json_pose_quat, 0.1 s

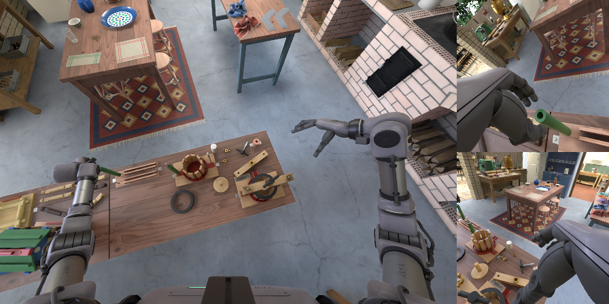R 461 -291 459, -26 42 -87, 86 52 0, 96, tips 15 -12 123, 26 105 124, 5 106 125, -16 106 122, -40 102 103. L 435 710 194, 1 0 -100, -62 -79 0, 41, tips 15 -19 124, 23 -75 125, 5 -75 125, -11 -40 66, -27 -38 60. Base. Head 0 69. Camera 216 0 981, 36 0 -93, 0 -100 0
{"right": {"position": [0.461, -0.291, 0.459], "rotation": [0.221, -0.477, -0.842, -0.123], "gripper": 0.096, "thumb": [0.015, -0.012, 0.123], "index": [0.026, 0.105, 0.124], "middle": [0.005, 0.106, 0.125], "ring": [-0.016, 0.106, 0.122], "little": [-0.040, 0.102, 0.103]}, "left": {"position": [0.435, 0.710, 0.194], "rotation": [0.001, 0.946, -0.325, 0.004], "gripper": 0.041, "thumb": [0.015, -0.019, 0.124], "index": [0.023, -0.075, 0.125], "middle": [0.005, -0.075, 0.125], "ring": [-0.011, -0.040, 0.066], "little": [-0.027, -0.038, 0.060]}, "base": [0.000, 0.000, 0.000], "head": [0.001, 1.199]}

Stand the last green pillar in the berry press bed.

{"left": {"position": [0.435, 0.710, 0.182], "rotation": [0.000, 0.944, -0.329, 0.000], "gripper": 0.033, "thumb": [0.015, -0.023, 0.124], "index": [0.023, -0.070, 0.125], "middle": [0.005, -0.070, 0.125], "ring": [-0.012, -0.041, 0.066], "little": [-0.027, -0.038, 0.059]}}
